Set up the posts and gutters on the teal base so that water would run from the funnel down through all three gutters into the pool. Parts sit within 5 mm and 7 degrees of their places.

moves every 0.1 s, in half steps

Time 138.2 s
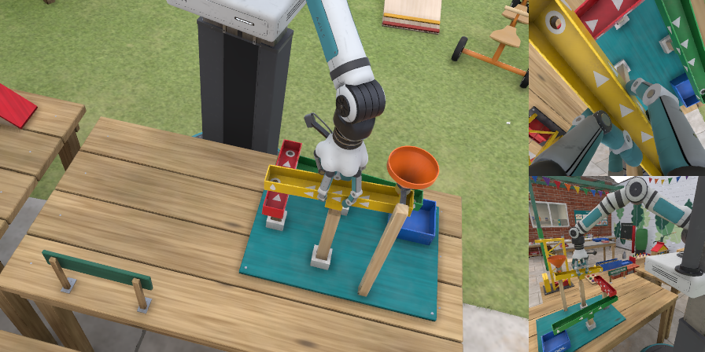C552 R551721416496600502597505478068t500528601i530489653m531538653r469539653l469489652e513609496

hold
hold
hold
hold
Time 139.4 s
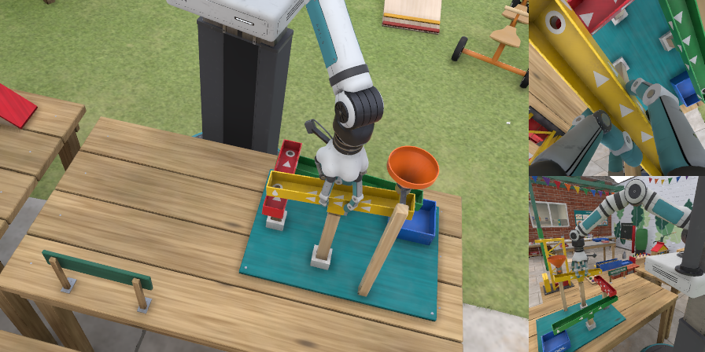C552 R551725416498600501598502478069t500528600i530489653m531538653r469539653l469489652e513610495

R498514504
R498512504
R498506501
R500504503
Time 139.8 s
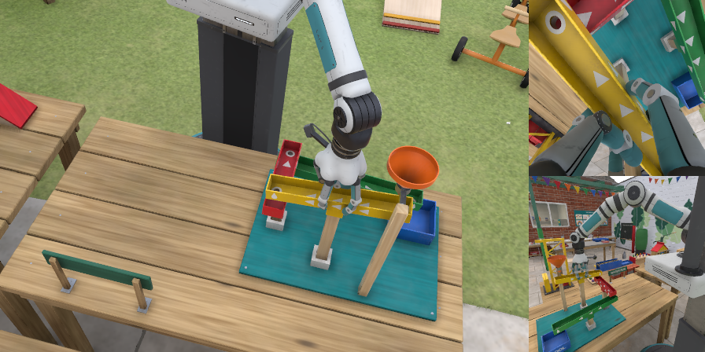C552 R551728416498600501598502478069t500528601i530489653m531538653r469539653l469489652e514612494

hold
hold
hold
hold
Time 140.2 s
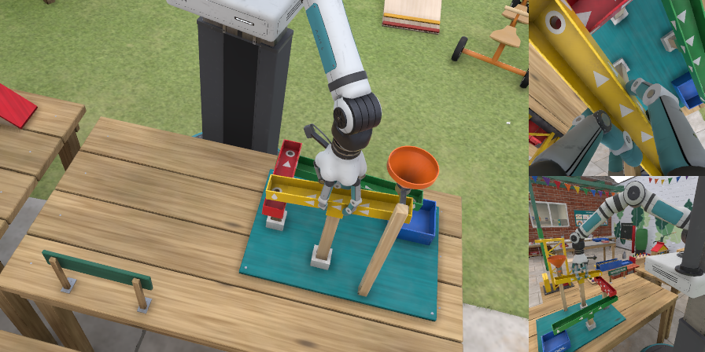C552 R551728416498600501598502478069t500528601i530489653m531538653r469539653l469489652e514612494

Ri509497501m508511500r492511500l492497501
Ri508498499m511517499r488518499l492498499
Ri508497499m511518499r489518499l492498499
Ri508497498m507512497r493511497l492498498
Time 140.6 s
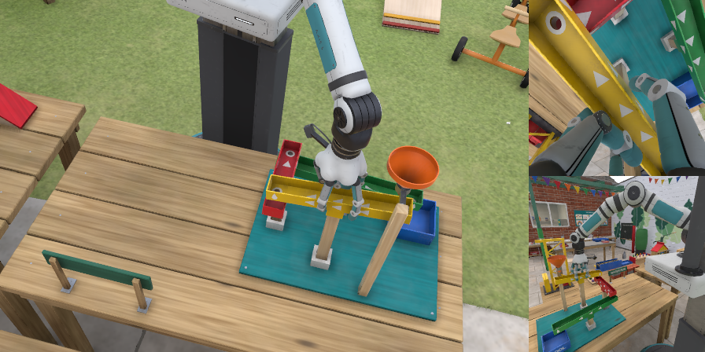C552 R551728416498600501598502478094t500528600i538487652m541554652r458555652l462487652e514612494

Ri508498498m504507496r496507496l492498498
Ri508498498m504507496r496507496l494498498
Ri504499498m502503497r499504497l497499498
Ri501500498m500500498r501500498l500500498
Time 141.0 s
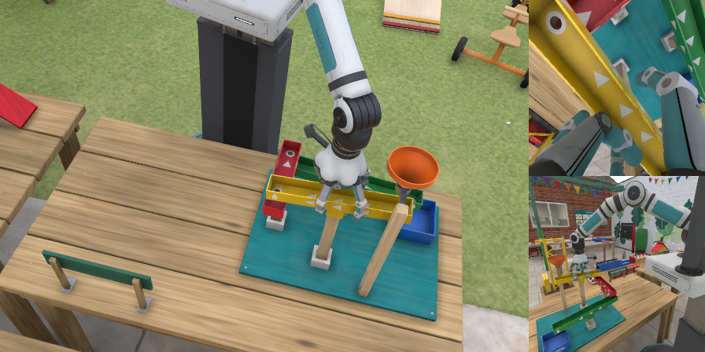C552 R551728416498600501598502478102t500528601i545485650m544560648r456561648l456486649e514612494

Ri498501497m498498498l501501497
Rr502498499
Rt500500499
hold
R497494502
R497476502
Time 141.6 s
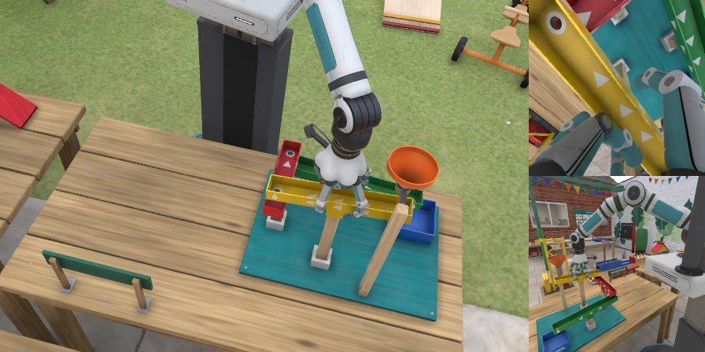C552 R551728416498600501598502478098t500528600i543486647m542558647r458558647l457486646e514612494

R497454505
R485436517
R473432534
R468442559
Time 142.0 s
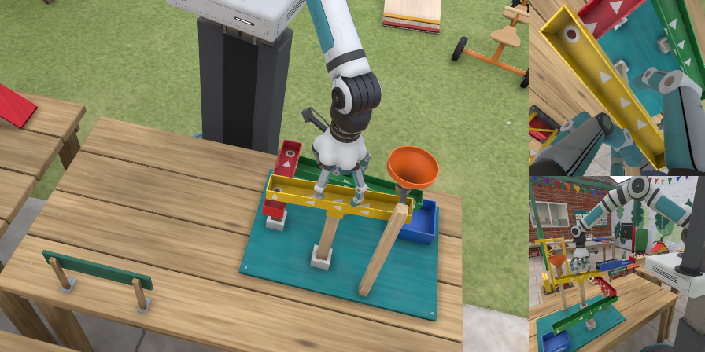C552 R548717419498600501598502478098t500528600i543486647m542558647r458558647l457486646e511603499

R471458579
R474470580
R474476567
R478484549
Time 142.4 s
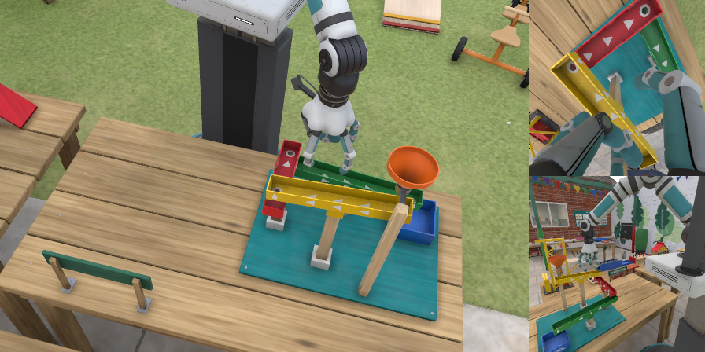C552 R542710434498600501598502478098t500528600i543486647m542558647r458558647l457486646e506590511

R482488535
R489494519
R496496508
hold
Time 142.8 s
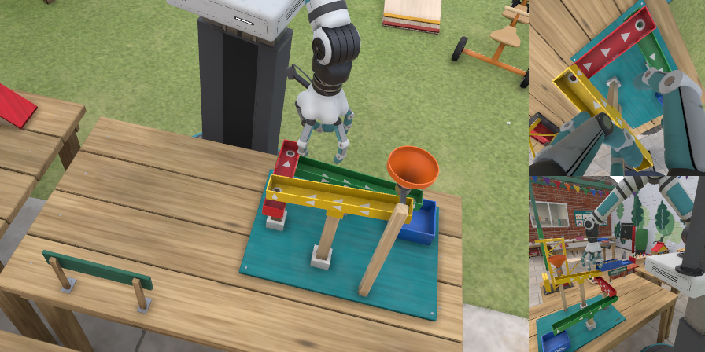C552 R540708439498600501598502478098t500528600i543486647m542558647r458558647l457486646e504587514

hold
Rt500490516i490503500m486480502r514480501l510503500
Rt500461539i493502500m480473500r520473500l507502500
Rt500439542i498500499m485479499r515479499l502500500
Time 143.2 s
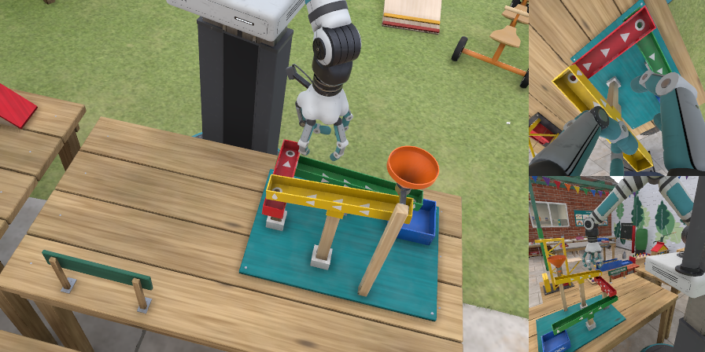C552 R540708439498600501598502478066t500516618i537488647m532544648r469544648l463488647e504588514

Rt500445528i506498499m495493498r505493498l494498500
Rt500463511i509497500m502503499r498503499l491497500
Rt500479503i511497500m505507500r494507500l489496500
Rt500483501i511497500m506509500r493509500l489496500
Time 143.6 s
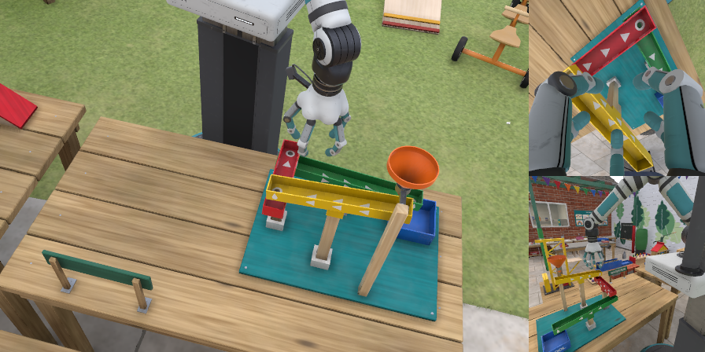C552 R540708439498600501598502478075t500458647i545485647m528538646r472538647l455485647e504588514

Rt500484500i512496500m507510500r493509500l489496500
Rt500485500i512496500m507510500r493510500l489496500
Rt500486500i511496500m507510500r493510500l489497500
Rt500488500i511496500m507509500r493510500l489497500
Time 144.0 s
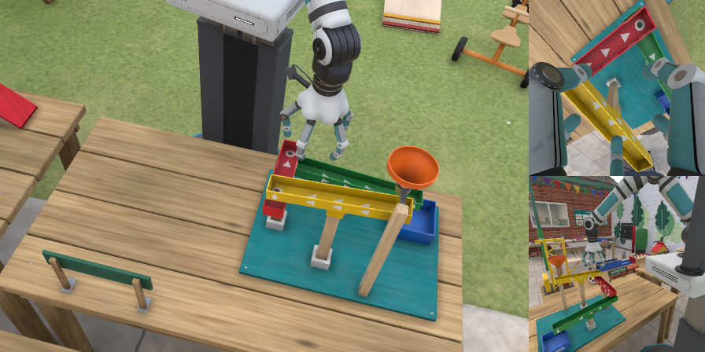C552 R540708439498600501598502478107t500438647i558481647m536550647r464550647l442481647e504588514

Rt500488500i511496500m507509500r493509500l489497500
Rt500489500i511497500m507509500r493509500l489496500
Rt500490500i511497500m507510500r493509500l489496500
Rt500490500i511497500m507510500r493509500l489496500
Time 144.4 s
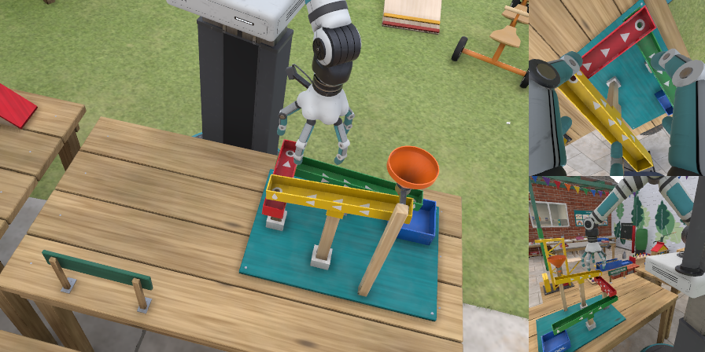C552 R540708439498600501598502478135t500424647i572477647m544561647r455561647l429477647e504588514

Rt500489500i511496500m507509500r494509500l489496500
Rt500490500i510496500m505507500r494509500l491497500
Rm504505500l493498500
Rt500497500i503499500
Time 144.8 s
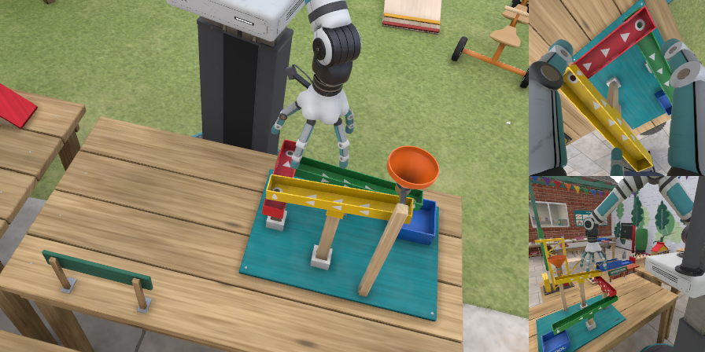C552 R540708439498600501598502478158t500411647i585472647m552572647r447572647l416472647e504588514

Rl499500500
hold
hold
hold
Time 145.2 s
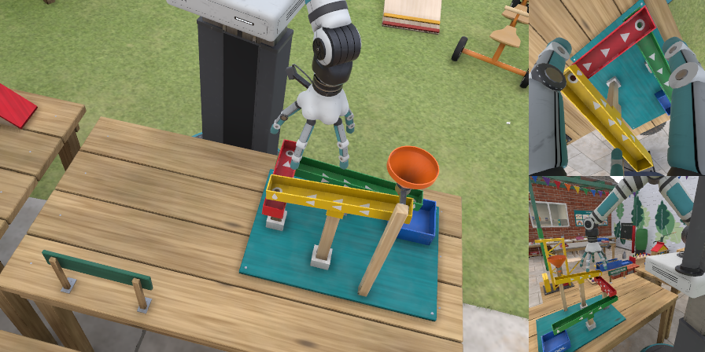C552 R540708439498600501598502478158t500410647i586472647m553573647r447573647l415472647e504588514

hold
hold
hold
hold
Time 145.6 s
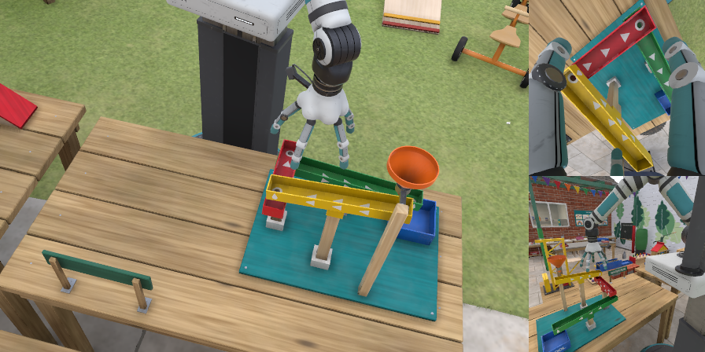C552 R540708439498600501598502478158t500410647i586472647m553573647r447573647l415472647e504588514

done
